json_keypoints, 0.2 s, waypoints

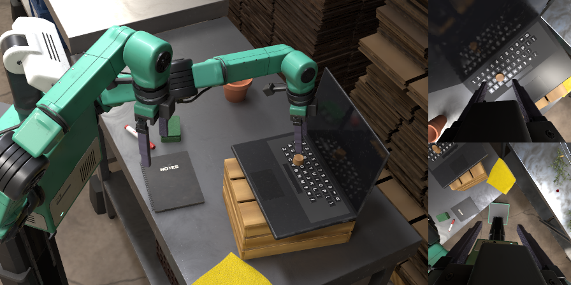R 332 7 486, 0 0 -100, 0 -100 0, 80. L 589 357 260, 15 0 -99, 3 -100 0, 56. Camera 686 -724 1328, -21 67 -72, 95 32 3
{"right": {"points": [332.7, 7.4, 605.8, 332.5, 57.4, 485.8, 332.4, -42.6, 485.8]}, "left": {"points": [570.3, 356.5, 378.8, 589.7, 318.5, 260.3, 587.5, 394.5, 260.0]}}

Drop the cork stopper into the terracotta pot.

{"right": {"points": [331.6, 7.0, 606.0, 331.6, 57.1, 486.1, 331.5, -42.9, 486.0]}, "left": {"points": [569.7, 355.9, 374.6, 589.7, 318.0, 256.3, 587.5, 394.0, 256.0]}}
